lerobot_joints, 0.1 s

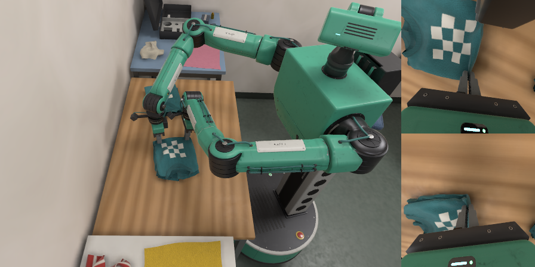R joints 93 37 -114 90 -83 63 50, 628 -197 43, -1 10 -99, 0 -99 -10, 5. L joints 83 -11 -103 78 78 -84 91, 501 -189 44, 13 10 -99, -1 -99 -11, 4. Torso joints 627. Base. Camera 684 582 999, -20 -62 -76, -97 25 5
{"right_j1.pos": 92.6, "right_j2.pos": 36.7, "right_j3.pos": -114.0, "right_j4.pos": 89.9, "right_j5.pos": -83.3, "right_j6.pos": 63.5, "right_j7.pos": 50.3, "right_grip.pos": 4, "left_j1.pos": 82.8, "left_j2.pos": -11.4, "left_j3.pos": -102.9, "left_j4.pos": 78.0, "left_j5.pos": 77.8, "left_j6.pos": -83.5, "left_j7.pos": 91.0, "left_grip.pos": 4, "t1.pos": 627.1, "forward.pos": 0.0, "left.pos": 0.0, "turn_left.pos": 0.0}

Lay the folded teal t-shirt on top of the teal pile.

{"right_j1.pos": 93.0, "right_j2.pos": 37.8, "right_j3.pos": -114.5, "right_j4.pos": 89.9, "right_j5.pos": -83.8, "right_j6.pos": 64.3, "right_j7.pos": 49.4, "right_grip.pos": 0, "left_j1.pos": 82.2, "left_j2.pos": -13.1, "left_j3.pos": -102.2, "left_j4.pos": 75.8, "left_j5.pos": 77.4, "left_j6.pos": -83.0, "left_j7.pos": 90.5, "left_grip.pos": 5, "t1.pos": 627.0, "forward.pos": 0.0, "left.pos": 0.0, "turn_left.pos": 0.0}
